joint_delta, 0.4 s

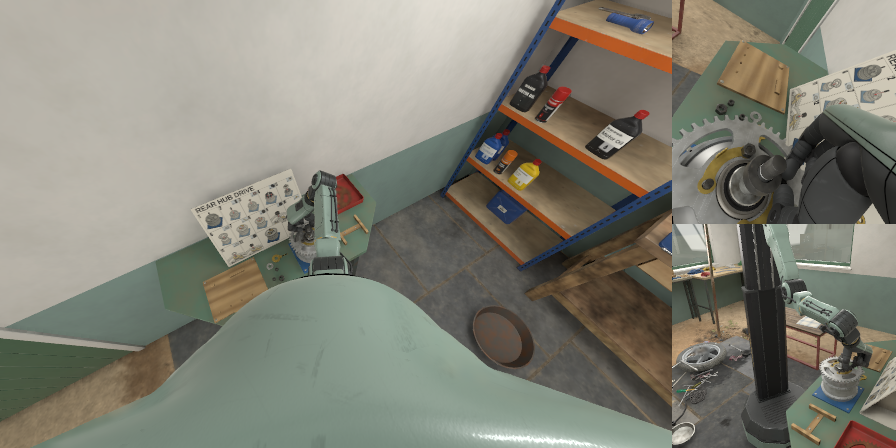R joints -1 28 64 32 -97 -96, 612 104 141, 1 -9 -100, -17 98 -9, 0, tips 22 42 129, 24 69 131, 8 52 82, -13 49 73. Torso joints 827. Base. Head -3 58. Camera 99 -4 992, 53 -3 -85, -5 -100 0

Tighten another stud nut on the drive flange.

R507464558502539601500t502508496i502492496m500501495r500501497 B500500500
